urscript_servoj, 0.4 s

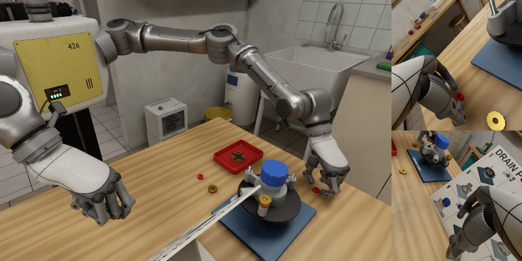R joints 99 74 -105 130 55 -44 70, 601 -177 133, 1 0 -100, 90 43 0, 23, tips 15 24 122, 17 78 124, 7 47 80, -11 44 71. L joints 83 44 -96 55 110 -35 -6, 863 280 12, 0 0 -100, -88 47 0, 13, tips 16 -29 122, 18 -71 123, 7 -47 80, -11 -43 71. Torso joints 631. Base. Camera 899 -278 477, -55 65 -53, 76 65 0
servoj([1.7257, 1.2895, -1.8288, 2.2770, 0.9614, -0.7754, 1.2187]) # right
rq_move(199) # right
set_thumb([0.015, 0.024, 0.122]) # right
set_index([0.017, 0.078, 0.124]) # right
set_middle([0.007, 0.047, 0.080]) # right
set_ring([-0.011, 0.044, 0.071]) # right
servoj([1.4562, 0.7739, -1.6725, 0.9610, 1.9184, -0.6076, -0.1094]) # left
rq_move(222) # left
set_thumb([0.016, -0.029, 0.122]) # left
set_index([0.018, -0.071, 0.123]) # left
set_middle([0.007, -0.047, 0.080]) # left
set_ring([-0.011, -0.043, 0.071]) # left
set_torso([0.631])
set_base([0.000, 0.000, 0.0000])

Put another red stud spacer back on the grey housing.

servoj([1.7260, 1.2892, -1.8287, 2.2771, 0.9622, -0.7757, 1.2187]) # right
rq_move(200) # right
set_index([0.017, 0.077, 0.124]) # right
servoj([1.4380, 0.7628, -1.6634, 0.9432, 1.9138, -0.6004, -0.1204]) # left
set_thumb([0.016, -0.030, 0.122]) # left
set_middle([0.007, -0.047, 0.081]) # left
set_ring([-0.011, -0.043, 0.072]) # left
